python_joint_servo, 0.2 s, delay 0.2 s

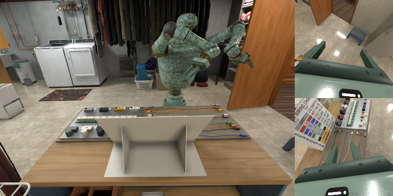R joints 130 15 -129 97 153 -141 30, 482 -249 289, -1 -79 -61, -100 2 -2, 39. L joints 131 15 -130 97 154 -142 29, 483 256 292, -1 82 -58, 100 0 0, 110. Torso joints 312. Base. Camera 1147 -812 537, -83 35 -43, 40 91 -3
right.servo_j([2.275, 0.268, -2.248, 1.690, 2.676, -2.453, 0.528])
right.gripper.move(0.039)
left.servo_j([2.286, 0.262, -2.272, 1.693, 2.683, -2.474, 0.511])
left.gripper.move(0.110)
torso.move(0.312)
base.move(0.000, 0.000, 0.000)

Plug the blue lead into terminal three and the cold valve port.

right.servo_j([2.287, 0.249, -2.273, 1.695, 2.677, -2.469, 0.530])
left.servo_j([2.287, 0.262, -2.272, 1.694, 2.683, -2.473, 0.511])
